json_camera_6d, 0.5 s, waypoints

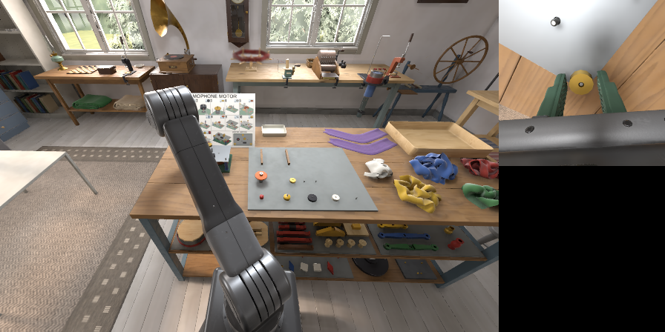R -310 -47 944, 0 75 66, 61 52 -60, 35. Base. Head 3 41. Camera 679, 0 -75 -66
{"arm": {"position": [-0.310, -0.047, 0.944], "rotation": [0.795, -0.400, 0.456, 0.607, 0.522, -0.599], "gripper": 0.035}, "base": [0.000, 0.000, 0.000], "head": [0.045, 0.720]}

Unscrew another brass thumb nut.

{"arm": {"position": [-0.310, -0.047, 0.943], "rotation": [0.999, -0.025, 0.025, 0.035, 0.658, -0.752], "gripper": 0.000}, "base": [0.000, 0.000, 0.000], "head": [0.043, 0.721]}
